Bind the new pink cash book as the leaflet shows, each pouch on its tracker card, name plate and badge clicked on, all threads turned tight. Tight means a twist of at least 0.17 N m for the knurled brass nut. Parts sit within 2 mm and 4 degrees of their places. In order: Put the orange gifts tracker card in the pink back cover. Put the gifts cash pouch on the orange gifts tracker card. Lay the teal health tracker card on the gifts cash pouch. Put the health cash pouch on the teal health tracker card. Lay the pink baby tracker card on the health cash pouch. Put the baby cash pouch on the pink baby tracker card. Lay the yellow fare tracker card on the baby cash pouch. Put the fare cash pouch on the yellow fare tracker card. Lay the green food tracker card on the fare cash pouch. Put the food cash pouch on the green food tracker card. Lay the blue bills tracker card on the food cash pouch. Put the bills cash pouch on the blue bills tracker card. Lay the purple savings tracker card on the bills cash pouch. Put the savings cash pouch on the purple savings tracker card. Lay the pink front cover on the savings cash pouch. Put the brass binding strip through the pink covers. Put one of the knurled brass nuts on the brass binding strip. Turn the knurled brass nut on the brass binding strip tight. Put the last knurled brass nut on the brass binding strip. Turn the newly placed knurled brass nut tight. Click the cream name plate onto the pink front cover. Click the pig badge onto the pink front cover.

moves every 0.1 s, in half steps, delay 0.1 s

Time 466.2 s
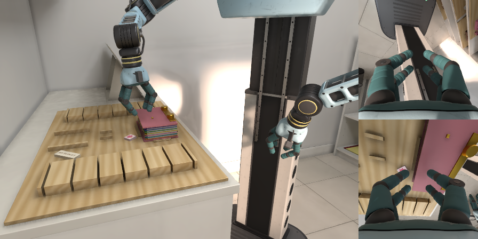C520 R467562434509600502584492554033t519475631i519525631m481524631r481476631e458487504 L581598434489588546411471536019t519518631i519482631m481482631r481518631e635504369

B502503560
B502502551
B501502540
B501502529
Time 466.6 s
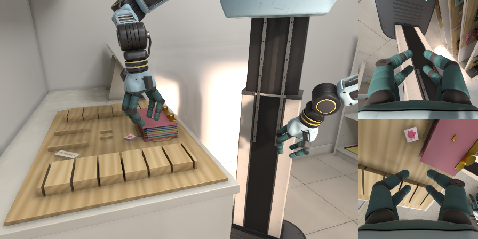C520 R474562415508600503573492567033t519475631i519525631m481524631r481476631e454487484 L586598434482588543406471520019t519518631i519482631m481482631r481518631e650504378

B501501516
hold
hold
hold
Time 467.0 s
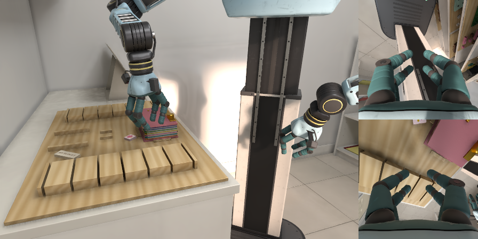C520 R476562410508600504571492570033t519475631i519525631m481524631r481476631e453487480 L588598434480588542406471516019t519518631i519482631m481482631r481518631e652504380

hold
hold
Rm500501500r500499500
Rt500491502i500509502m500510502r500490502
Rt500468501i500532501m500533501r500468501
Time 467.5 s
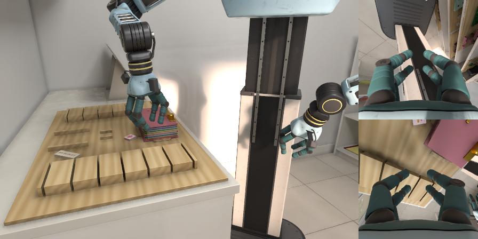C520 R476562411508600503571492570033t519475631i519525631m481524631r481476631e453487480 L587598435480588542406471516019t519518631i519482631m481482631r481518631e652504380

Rt500445492i500555492m500555492r500445492
Rt500442481i500560481m500559482r500441481
Rt500460481i500544480m500544480r500455480
Rt500481486i500524484
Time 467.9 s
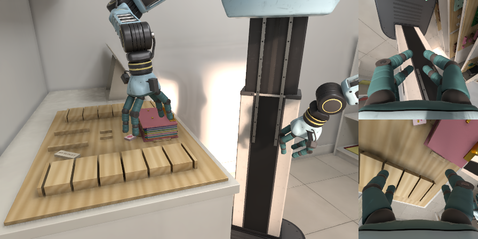C520 R476562411508600503571492570112t519425626i519570628m481570628r481430628e453487480 L587598435480588542406471516019t519518631i519482631m481482631r481518631e652504380

hold
Rt500498498
hold
R491502504500498500500m500501499
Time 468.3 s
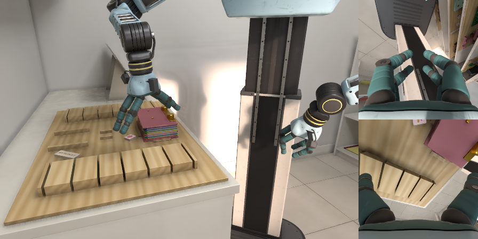C520 R476562411508600503571492570112t519408615i519593614m481594614r481406613e453487480 L587598435480588542406471516019t519518631i519482631m481482631r481518631e652504380

R478506510503494499500
R449512519503488499500
R420518529505480499500
R390526539508474498500
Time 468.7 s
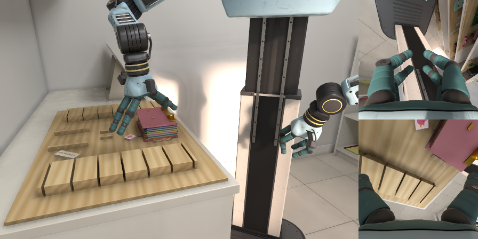C520 R472563412509600505568491572112t519406614i519593614m481594613r481405613e453486481 L587598435480588542406471516019t519518631i519482631m481482631r481518631e652504380

R369532543511468497500
R357534548511466497500
R355534548510466499500
R365532547508468498500
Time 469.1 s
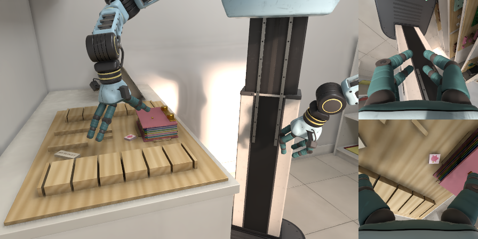C520 R452568418510599512555485582112t519406613i519593614m481594613r481405613e451483482 L587598435480588542406471516019t519518631i519482631m481482631r481518631e652504380

R381528543507472500500
R411522533507478500500
R439514524506484501500
R467508513503490502500
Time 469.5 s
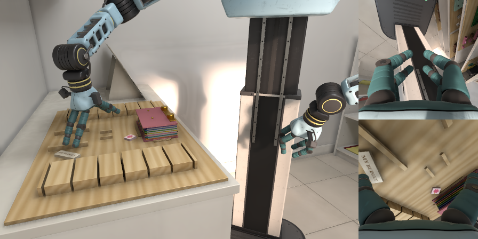C520 R430574426509598518539480590112t519406613i519593614m481594613r481405613e452485478 L587598435480588542406471516019t519518631i519482631m481482631r481518631e652504380

hold
hold
hold
hold
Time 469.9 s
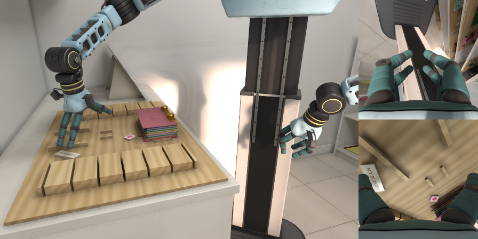C520 R427575427508598519536479591112t519406613i519593614m481594613r481405613e452486478 L587598435480588542406471516019t519518631i519482631m481482631r481518631e652504380

R502500501
R502504501
R503506502
R504508500
R504510500
